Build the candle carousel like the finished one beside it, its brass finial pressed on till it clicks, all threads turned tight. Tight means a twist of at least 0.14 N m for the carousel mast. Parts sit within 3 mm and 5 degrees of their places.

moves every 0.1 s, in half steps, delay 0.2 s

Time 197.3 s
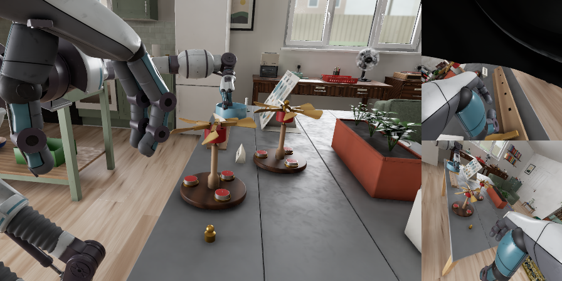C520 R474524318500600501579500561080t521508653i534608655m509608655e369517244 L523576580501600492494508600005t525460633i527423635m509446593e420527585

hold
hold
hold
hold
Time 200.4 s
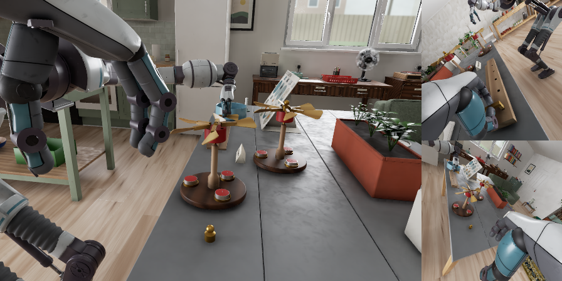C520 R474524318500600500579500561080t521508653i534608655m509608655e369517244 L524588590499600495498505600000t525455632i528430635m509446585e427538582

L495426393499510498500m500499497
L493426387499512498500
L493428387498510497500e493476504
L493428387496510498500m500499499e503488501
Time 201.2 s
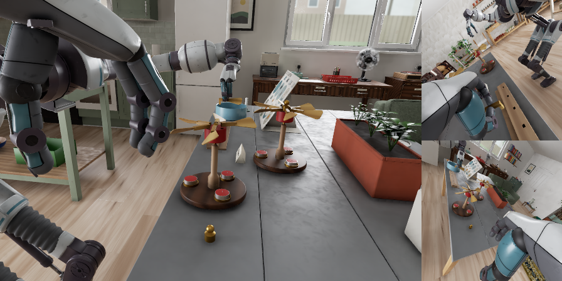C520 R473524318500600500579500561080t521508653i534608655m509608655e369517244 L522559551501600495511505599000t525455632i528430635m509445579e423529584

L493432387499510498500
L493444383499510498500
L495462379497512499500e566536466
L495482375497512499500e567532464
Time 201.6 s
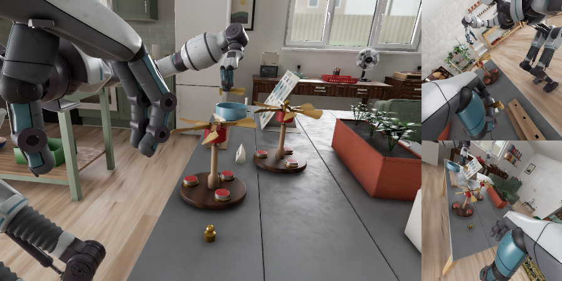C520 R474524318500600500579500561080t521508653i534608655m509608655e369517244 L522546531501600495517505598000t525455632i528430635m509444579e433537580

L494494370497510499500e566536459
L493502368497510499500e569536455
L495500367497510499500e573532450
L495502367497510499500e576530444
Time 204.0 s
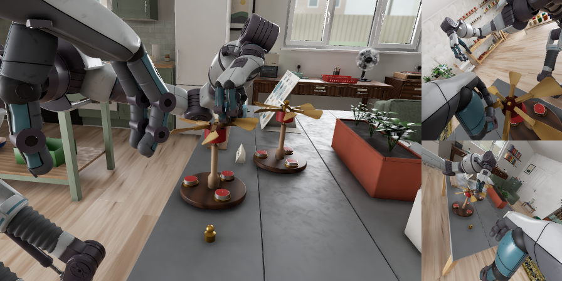C520 R473524318500600501579500561080t521508653i534608655m509608655e369517244 L517547416502599490549508587000t525455632i528430635m509444579e492560522

L499514498
L500514500
L500514500
L500512500
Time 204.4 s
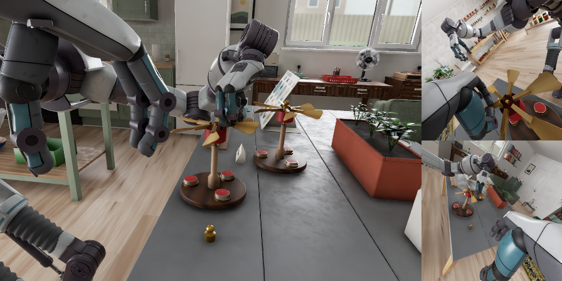C520 R473524318500600501579500561080t521508653i534608655m509608655e369517244 L517550416502599487549510586000t525455632i528430635m509444579e491562523

L500510500
hold
hold
L500500500
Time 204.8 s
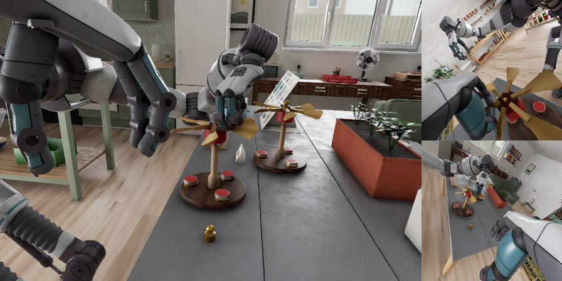C520 R474524318500600501579500561080t521508653i534608655m509608655e369517244 L517552416502599488549510586000t525455632i528430635m509444579e490563524

hold
hold
R519534533500486500500t500505500i500497500m500497500 Lt501496498i500505497
R537566564500472500500t500509500i500494500m500493500 L500500500500502500500t500500501i500501500
R550588584500462500500t500512500i500490500m500490500 Lt500501500i500499500
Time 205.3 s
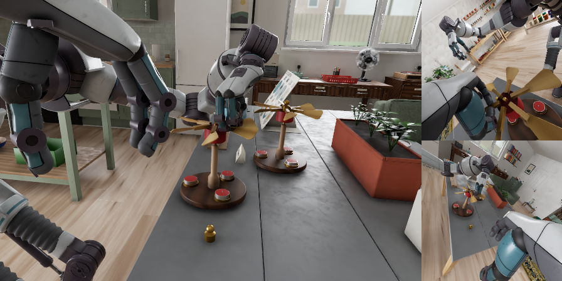C520 R473524318500600501579500561080t521508653i534608655m509608655e369517244 L517552416502599488549510586000t525455632i528430635m509444579e490564524

R552586583500462500500t500512500i500489500m500489500
R547584584500462500500t500510500i500489500m500489500 Lt500501499i500499499
R547582584502464499500t500509500i500489500m500489500e602502510 Li500499500
R547584584502464499500t500507500i500494500m500495500e601506513 Lt500503500i500497500
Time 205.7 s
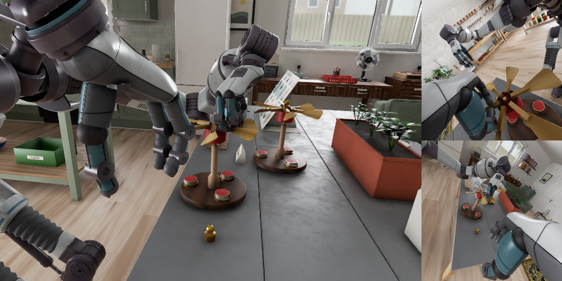C520 R481537330499600500566500575063t521517653i534601655m509600655e383517243 L517552416502599488550510586000t524456633i528429636m509444579e490563523

R547584584502462499500t500502500i500495500m500496500e609508520
R547586584501462497500t500502500 Lt500502500m500500501
R549584583501464497500t500502499i499496499m500497499 L500498500m500501504
R547584584500464500500t499500500i500499500m500499500 L500498500t500499500
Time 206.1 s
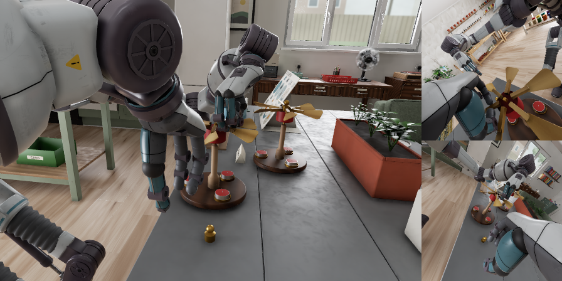C520 R491556349499600500542500591041t522528653i534589655m509589655e404518246 L517552416502599488550509586003t524458633i528426635m509444579e490563523

R546584582500464500500t500501500 L501494502500498500500m500501504
R541586574502468499500e596536545 L504472509500494500500i499500500m500500506
R535580561501474497500e576534539 L511450524501488502500t500500501m500500507
R520552535501484497500e545520525 L528442561502468503500m500500507
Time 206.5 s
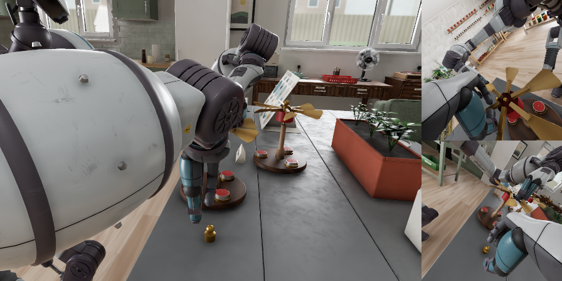C520 R499571364499600500520501598038t521528653i534586654m509587654e428524254 L517552416502599488550509586003t524459632i528425635m509445583e491563523

L546454596503448505500m500500505
L557458620505436504500
L558460622505436504500
R500500500500500500500 L559460619505436504500
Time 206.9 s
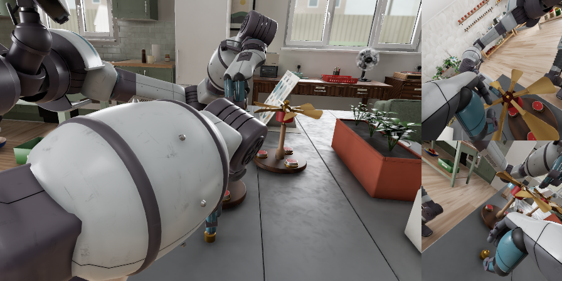C520 R506585374499600500504500600038t521529653i534587655m509587655e439529260 L521543424502599490536509593003t524458633i527425635m509446590e488557532

L560462618506436506500m500500501e444454579
L560462618506434506500
L559460619508434505500
L557462620507436503500
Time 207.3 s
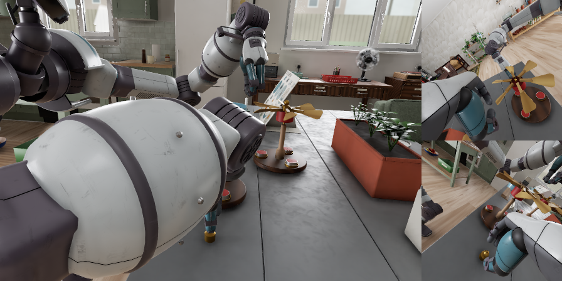C520 R505584374500600500504500600038t521529653i534587655m509587655e439529260 L535534452502600495486505599003t524459633i527425635m509446592e477548549

L553464611507440503500
R500500500 L537476571504460502500
L516490528
hold
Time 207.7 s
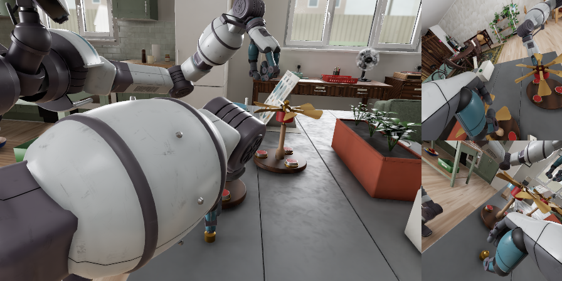C520 R505584374500600500504500600038t521529653i534587655m509587655e439529260 L546526476500600499444500583003t524459634i527425635m509446593e468540559

hold
hold
hold
R500518500t500501500i500497500m500498500
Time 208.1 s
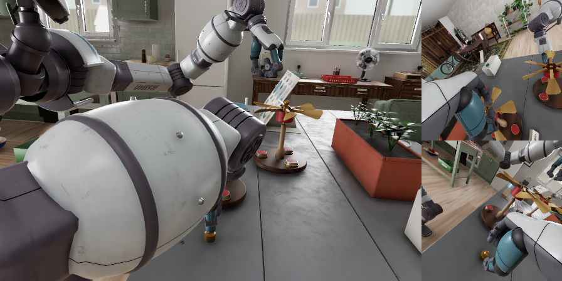C520 R505584374499600500504500600038t521529653i534587655m509587655e439529260 L548525480499600500438499579003t524459634i527425635m509446593e468539560

R500536500t500504500i500494500m500495500
R499540498
R500528500t500504500i500494500m500495500
Rt500504500i500494500m500495500
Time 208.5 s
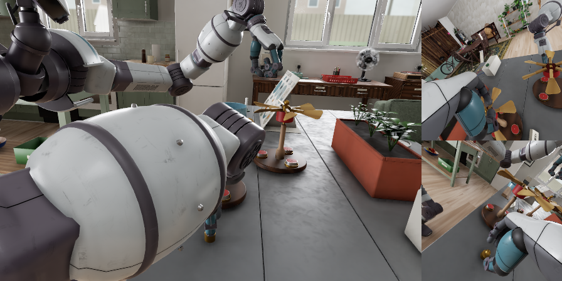C520 R505588374499600500504500600034t521530653i534585655m509585655e439530260 L548525480500600500438499579003t524459634i527425635m509446593e468539560

Rt500504500i500494500m500495500
Rt500504500i500494500m500495500
Rt500504500i500494500m500495500
Rt500504500i500494500m500495500
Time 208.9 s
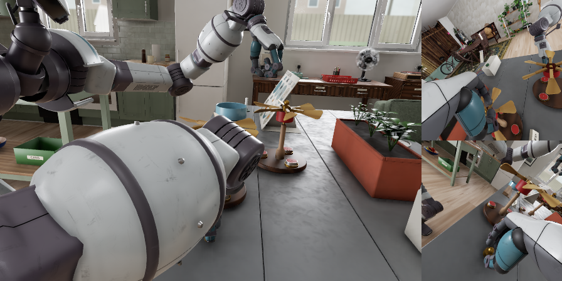C520 R505591374499600500504500600023t522535653i534577655m509579655e439532260 L548525480500600500438499579003t524459634i527425635m509446593e468539560

Rt500504500i500494500m500495500
Rt500504500i500493500m500495500
Rt500499500i499498499m500495500
Rt500499500m500495500
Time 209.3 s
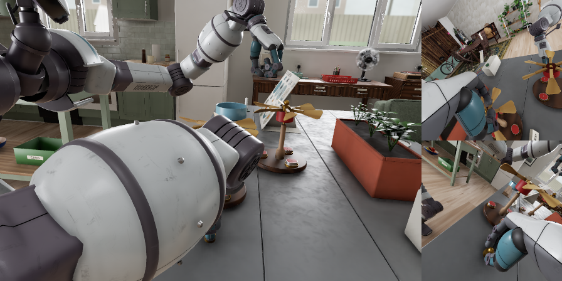C520 R505591374499600500504500600012t522539653i534571655m509573655e439532260 L548525480500600500438499579003t524459634i527425635m509446593e468539560

R505486492t501508498i499495498m500498498
R512460482500498500500t501516496i499492498m500496497
R531438463500496500500e498474497
R552432440500494500500i498491497e498470497
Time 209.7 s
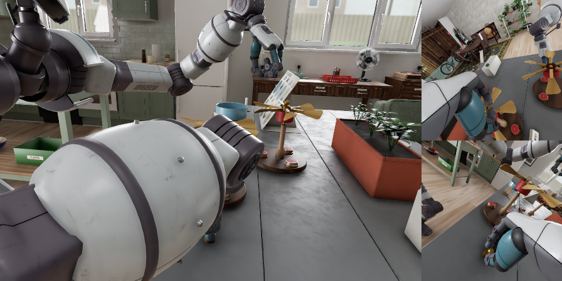C520 R505590374499600500504500600010t521538653i534569655m509569655e439532260 L548525480500600500438499579003t524459634i527425635m509446593e468539560

R559428440500492500500t502513496m500495498
R552424466498492501500t503515496i497490497
R535418510498492501500t503517495i497489496m499494497
R522410552498492501500m499493497e556462535
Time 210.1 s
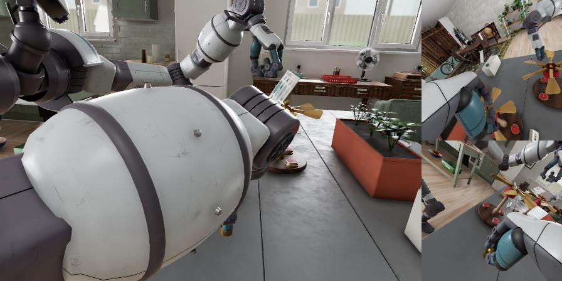C520 R513579366500600501501499600007t520541653i535568655m509569654e438527259 L548525480500600500438499579003t524459634i527425635m509446593e468539560

R512406581498492501500e563452542
R507402591498492501500t504517495
R505402592500492500500
R505404592502492499500e564454558
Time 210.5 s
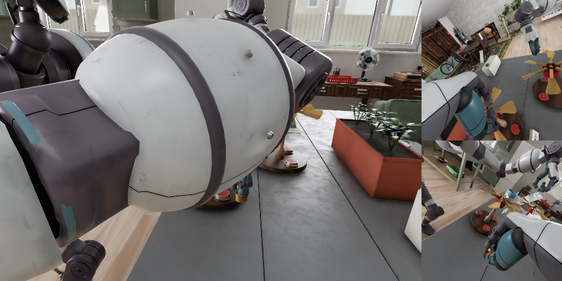C520 R520560372499600500495500600006t520542653i535567655m508569654e448520266 L548525480500600501438499579003t524459634i527425635m509446593e468539560

R504404590500492500500e563448564
R505404592500492500500e561446568
R499414594500492500500e557450570
R491434592502492499500e547456565 Le498500501
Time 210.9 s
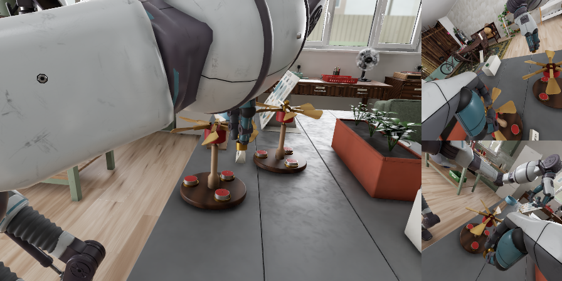C520 R520542388499600500490500599006t520542653i535567655m508569654e462510278 L548525480499600501438499579003t524459634i527425635m509446593e468539560

R475466590502492499500e540470555
R456504590502492499500e532490546
R445544584500492500500e528510536
R448564570500492500500e522518526
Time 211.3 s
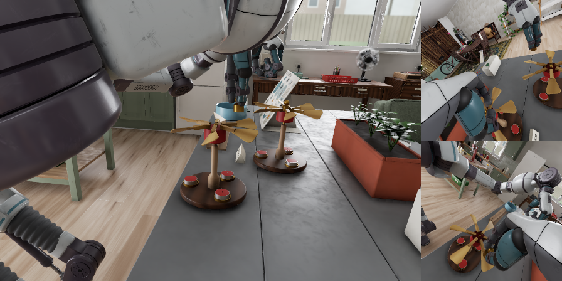C520 R519526409499600500483500599006t520542653i535567655m508569654e472501291 L548525480500600500438499579003t524459634i527425635m509446593e468538560

R461560547
R481536522
R496508505
hold
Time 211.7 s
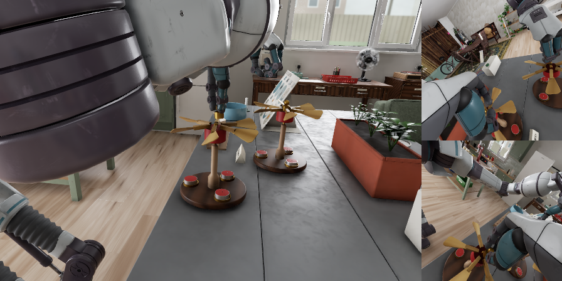C520 R508536423499600499478501598006t521542653i535567655m508569654e477503297 L548525480499600500438499579003t524459634i527425635m509446593e467538560

Rt504513497i497491497m500497499
R500500500503500501500
R502500499509500506500
R501500497515500512500
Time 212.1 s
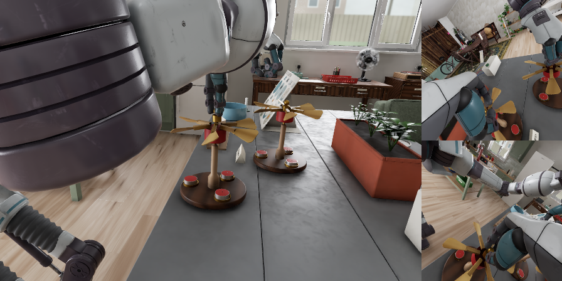C520 R508537424499600500478500598006t521542653i535567655m508569654e477504297 L548525480500600500438499579003t524459634i527425635m509446593e467538560

R502500496512500511500
hold
hold
hold
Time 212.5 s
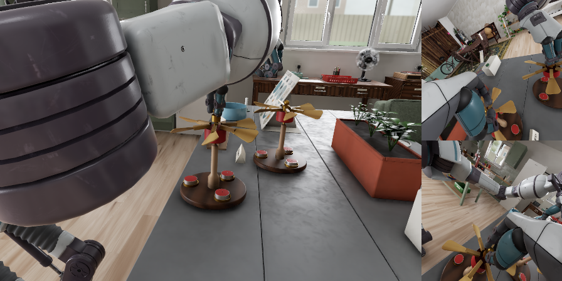C520 R508537424493600507479492597007t521542653i534568656m509569654e476509295 L548525480500600500438499579003t524459634i527425635m509446593e467538560

hold
hold
R499504498
R499508498497500499500
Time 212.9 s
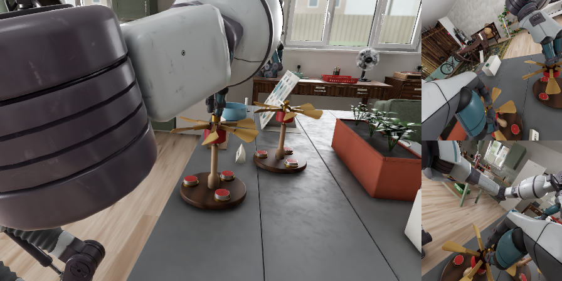C520 R508537424493599507479492597007t521542653i534568656m509569654e477510295 L548525480500600500438499579003t524459634i527425635m509446593e467538560

R500512500
R498514501
R498516501
R500514500
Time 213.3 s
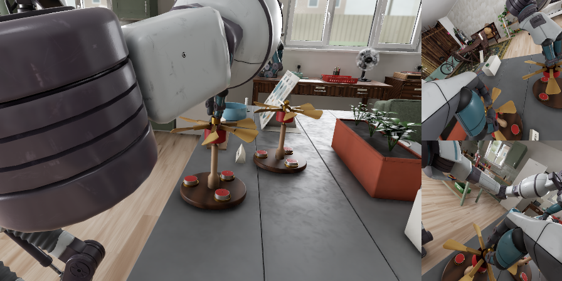C520 R508539424493600506479493597007t521542653i534568656m509569654e477510296 L548525480500600500438499579003t524459634i527425635m509446593e467538560

R502508499
hold
R500500500
hold
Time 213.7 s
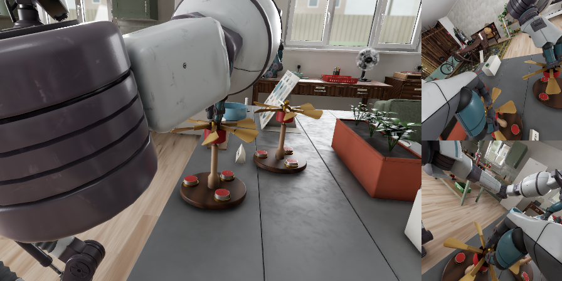C520 R508541424493600506479493597007t521542653i534568656m509569654e477511295 L548525480500600500438499579003t524459634i527425635m509446593e467538560

hold
R500508500
R501516502e500502500
R500524500t504514496e500506500
R500532500499500503500t504515495i498489496m500496498e500510500
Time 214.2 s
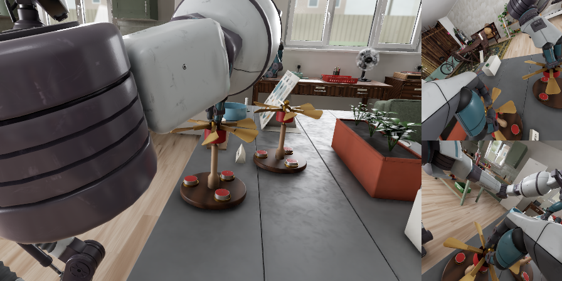C520 R508542424493600506479493597006t521542653i534568656m509569654e477512295 L548525480500600500438499579003t524459634i527425635m509446593e467538560

R502538499t502517495m500494497
R502542499t502518494
hold
hold
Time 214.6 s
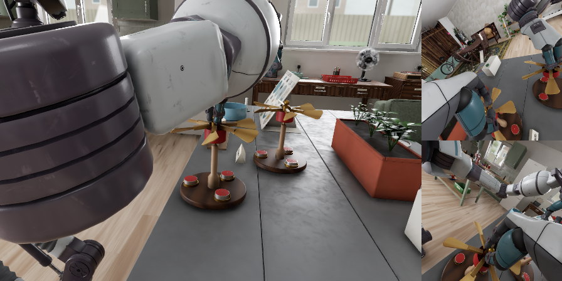C520 R508543424493600507479492597006t522541653i534566655m509568652e476512295 L548525480500600500438500579003t524459634i527425635m509446593e467537560

R502526496
R501514497
R502504499
R501494497
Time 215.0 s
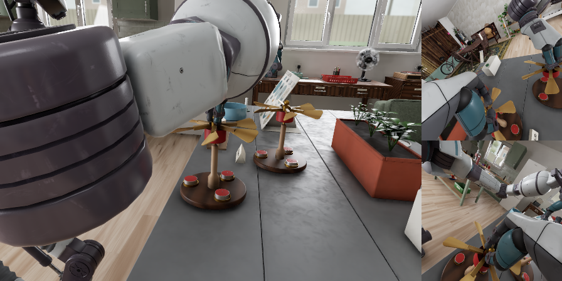C520 R508543424493600507479492597006t522541653i535566655m509569651e476512295 L548525480500600500438499579003t524459634i527425635m509446593e467538560

R501490497
R499486498
hold
R500492500
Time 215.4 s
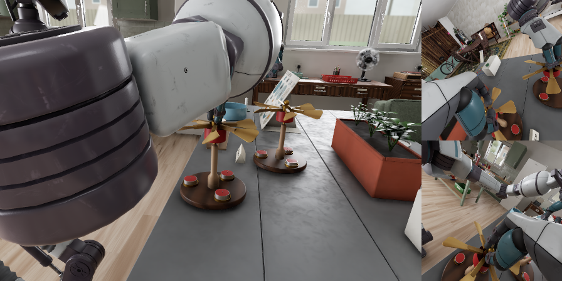C520 R508542424492599506479492597006t521541653i535566655m509568653e477512295 L548525480499600500438499579003t524459634i527425635m509446593e467538560

R500496500
L500502500
hold
R499500498501498497500
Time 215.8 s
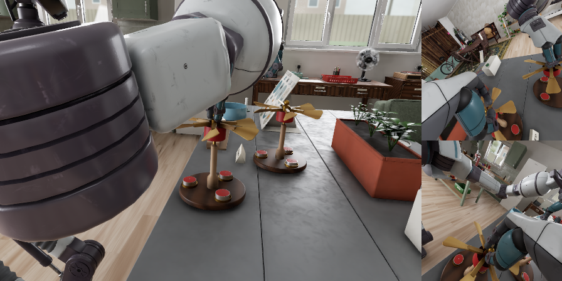C520 R508541424492600506479492597006t521541653i535566655m509568653e477511296 L548525480500600500438499579003t524459634i527425635m509446593e467538560

R495506496506498494500
R494508494506498494500
R497508495t502516495
Rt502514496i497492497
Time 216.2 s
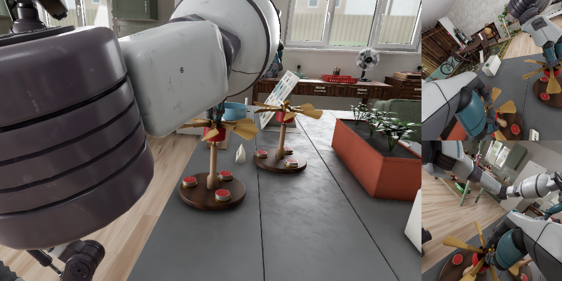C520 R507541424495599509478490597006t521541653i535566655m509568653e476512295 L548525480500600500438499579003t524459634i527425635m509446593e467538560

Rt502516495i497491496
Rt501515496i498492497
R499500498500500500500t501513496i498493497m500496498
hold
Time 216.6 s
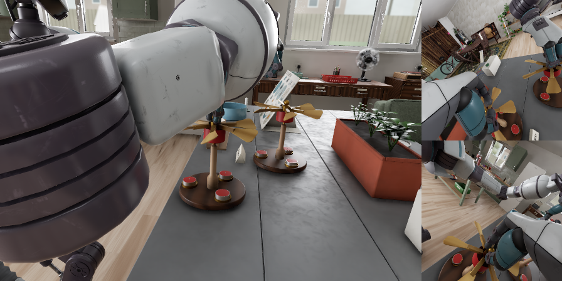C520 R507542424496599509477490597006t522541653i534567655m509568653e475513293 L548525480500600500438499579003t524459634i527425635m509446593e467538560

R499500498502498499500e499496498
R499502498503496498500
hold
hold
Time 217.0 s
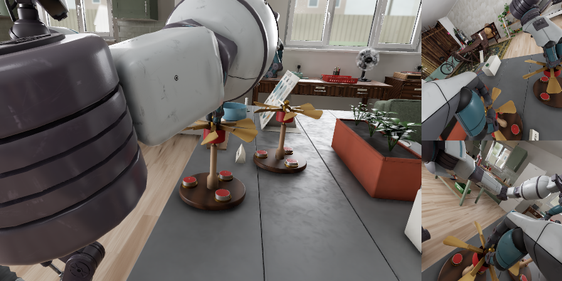C520 R507542423496599510476489597006t522541653i534567655m509568652e475513293 L548525480500600500438499579003t524459634i527425635m509446593e467538560

hold
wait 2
Rt501509498i498494498m500496499
Rt500503499i499498499m500499499
Rt500499500i500501500m500501500
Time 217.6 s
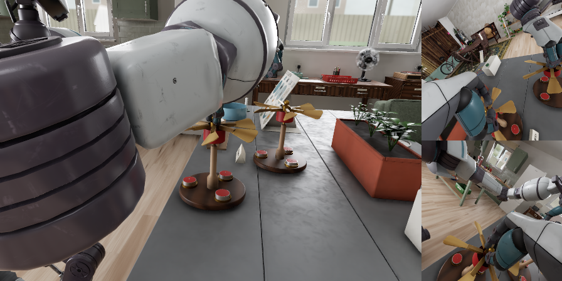C520 R507543423497599511475489596006t522541653i534567655m509568652e475514293 L548525480500600500438499579003t524459634i527425635m509446593e467538560

R498498501
Rt500499500i500501500m500501500
R500498500m500501500
Rt500497500i500503500m500504500
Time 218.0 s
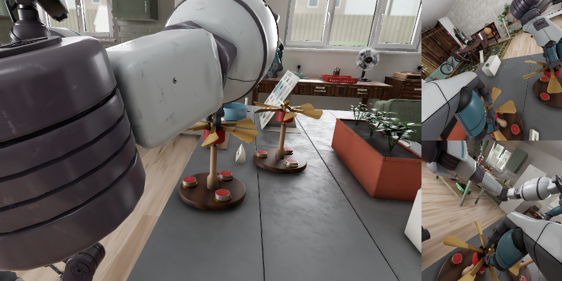C520 R507543423497599511475489596010t522539653i534569655m509569652e475514293 L548525480500600500438499579003t524459634i527425635m509446593e467538560

Rt500494500i500509499m500509501
Rt500491499i501516498m500514501
Rt500495500i499512500m500509502
Rt500499500i499506500
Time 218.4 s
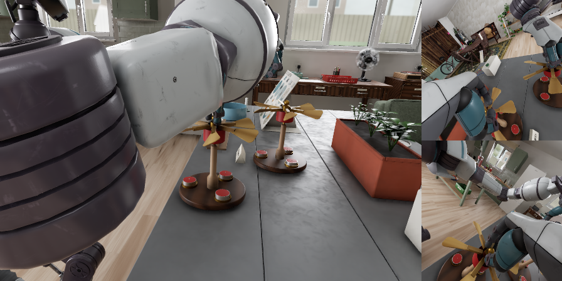C520 R507542423497599511475489596016t521536653i534572655m509573653e475514293 L548525480500600500438499579003t524459634i527425635m509446593e467538560

Rt500504501
Rt500507500i500495500m500496500
Rt500507500m500495500
Rt500507500i500495500m500495500
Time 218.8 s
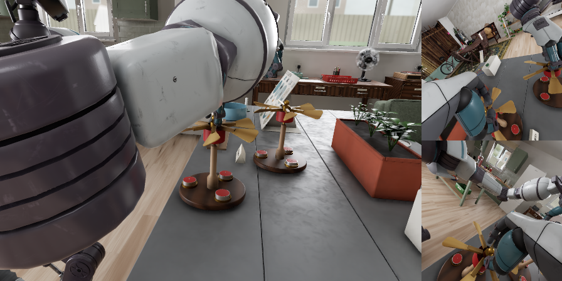C520 R507542423497599511475489596030t521532653i534583654m509583655e475514293 L548525480500600500438499579003t524459634i527425635m509446593e467538560

Rt500505500i500495500m500495500
Rt500505500i500495500m500495500
Rt500501500i500495500m500495500
Ri500495500m500495500
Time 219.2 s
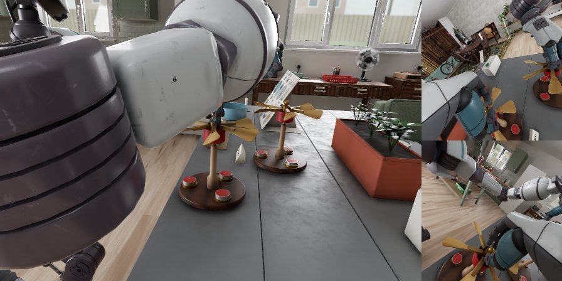C520 R507542423497599511475489596018t521539654i534579655m509578655e475514293 L548525480500600500438499579003t524459634i527425635m509446593e467538560

Ri500495500m500495500
Ri500495500m500499500
Ri500494500
Rt500506498i499498499m500498499
